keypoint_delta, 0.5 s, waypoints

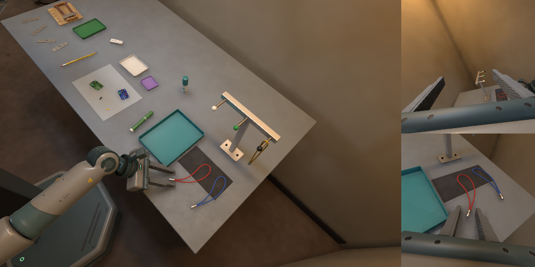R -30 781 250, 71 71 6, 9 -1 -100, 39. L -225 291 626, 86 7 -50, -50 28 -82, 128. Camera 798, 8 87 49, 100 -10 0

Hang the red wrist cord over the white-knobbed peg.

R500500499503500463497501540 L500500500499500500499499500
